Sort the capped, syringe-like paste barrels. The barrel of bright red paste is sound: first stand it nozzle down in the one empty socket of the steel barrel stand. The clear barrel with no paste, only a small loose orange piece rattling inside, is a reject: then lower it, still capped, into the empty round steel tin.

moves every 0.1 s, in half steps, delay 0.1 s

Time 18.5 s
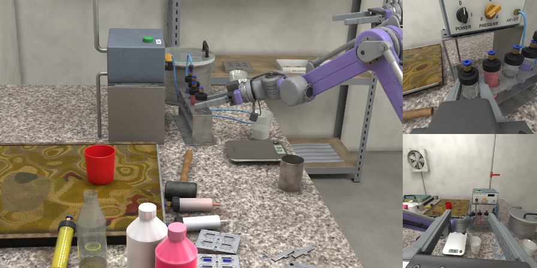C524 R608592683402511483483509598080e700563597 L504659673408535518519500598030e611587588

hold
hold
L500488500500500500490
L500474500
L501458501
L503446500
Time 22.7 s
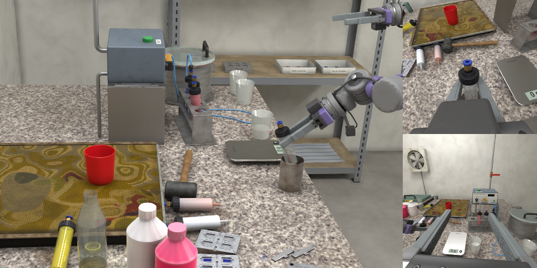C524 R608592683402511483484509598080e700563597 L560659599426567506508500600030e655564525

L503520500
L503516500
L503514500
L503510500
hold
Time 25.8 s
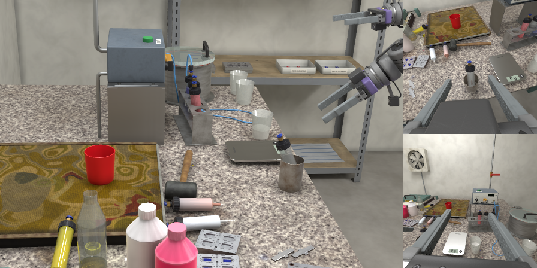C524 R608592683402511483484509598080e700563597 L583635598426567505507500600080e652576494

hold
hold
hold
hold
hold
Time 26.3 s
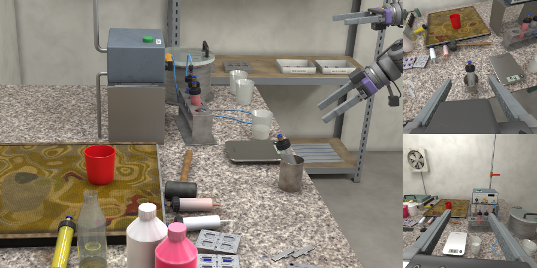C524 R608592683402511483484509598080e700563597 L583635598426567505507500600080e652576494

hold
hold
hold
hold
hold
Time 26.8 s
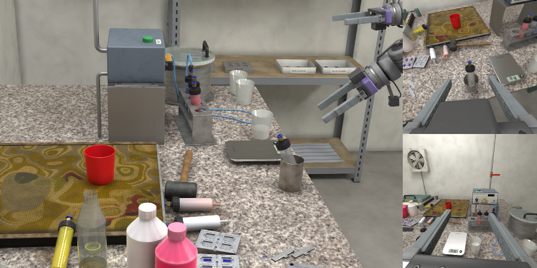C524 R608592683402511483484509598080e700563597 L583635598426567505507500600080e652576494

done
